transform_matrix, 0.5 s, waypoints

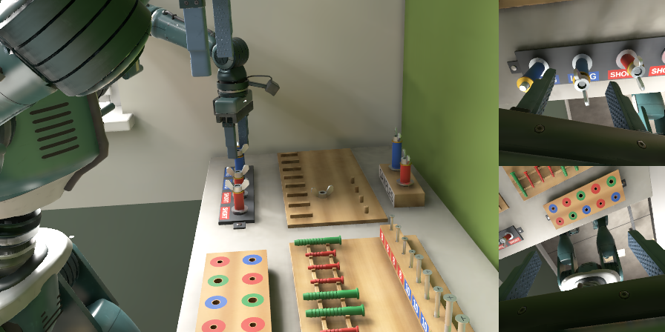R 349 -50 1229, 0 0 -100, 0 -100 0, 110. L 261 429 945, 0 0 -100, -15 -99 0, 64. Base. Camera 512 -681 1333, -19 92 -36, 98 18 -7
right matrix: 1.000 -0.001 0.000 0.349 -0.001 -1.000 0.001 -0.050 0.000 -0.001 -1.000 1.229; gripper: 0.110
left matrix: 0.989 -0.150 0.001 0.261 -0.150 -0.989 -0.001 0.429 0.001 0.001 -1.000 0.945; gripper: 0.064
base: 0.000 0.000 0.000

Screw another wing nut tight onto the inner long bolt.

left matrix: 0.647 0.762 0.003 0.260 0.762 -0.647 0.000 0.430 0.002 0.002 -1.000 0.944
